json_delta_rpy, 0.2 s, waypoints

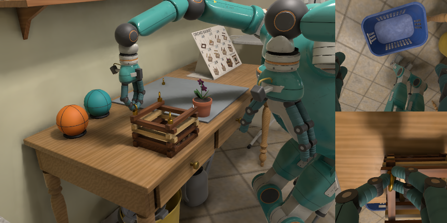R 618 6 150, 1 -2 -100, -59 -80 1, 0, tips 0 -8 145, 12 9 146, -12 7 146. L 310 424 219, 0 0 -100, 56 -83 1, 126, tips 0 75 145, 12 -74 147, -12 -74 147. Base. Camera 551 946 514, -5 -92 -39, -100 7 -5

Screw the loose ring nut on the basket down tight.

{"right": {"position": {"x": 1.2, "y": 1.6, "z": 14.3}, "rotation": {"roll": 0.0, "pitch": 0.1, "yaw": 16.7}, "grip": 0.02, "thumb": {"thumb_x": 0.0, "thumb_y": -2.5, "thumb_z": -0.5}, "index": {"index_x": 0.0, "index_y": 2.6, "index_z": -0.5}, "middle": {"middle_x": 0.0, "middle_y": 3.0, "middle_z": -0.5}}, "left": {"position": {"x": -0.1, "y": 0.0, "z": -0.1}}, "base": {"forward": -0.1, "left": 0.1, "turn_left": 0.0}}
